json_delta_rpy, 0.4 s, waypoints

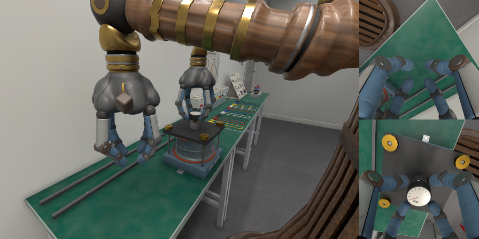R 433 3 1007, 0 0 -100, -86 51 0, 61, tips 0 -41 179, 40 0 179, 0 40 178, -41 0 179. L 422 333 1005, 0 0 -100, -8 100 0, 38, tips 0 29 179, 28 1 179, 0 -28 178, -29 0 179. Camera 155 545 1205, 51 -79 -34, -84 -55 1

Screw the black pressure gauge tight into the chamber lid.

{"right": {"position": {"x": 0.8, "y": -0.3, "z": 0.8}, "rotation": {"roll": -0.2, "pitch": -0.3, "yaw": 14.8}, "grip": 0.16, "thumb": {"thumb_x": 0.0, "thumb_y": 15.3, "thumb_z": 0.1}, "index": {"index_x": -14.7, "index_y": 0.0, "index_z": 0.1}, "middle": {"middle_x": 0.0, "middle_y": -13.0, "middle_z": 0.1}, "ring": {"ring_x": 14.7, "ring_y": 0.0, "ring_z": 0.1}}, "left": {"position": {"x": 0.0, "y": 0.1, "z": 0.0}, "thumb": {"thumb_x": 0.0, "thumb_y": -0.3, "thumb_z": 0.2}, "index": {"index_x": -0.6, "index_y": 0.0, "index_z": -0.1}, "middle": {"middle_x": 0.6, "middle_y": 0.5, "middle_z": -0.4}, "ring": {"ring_x": 0.5, "ring_y": -0.1, "ring_z": -0.3}}}
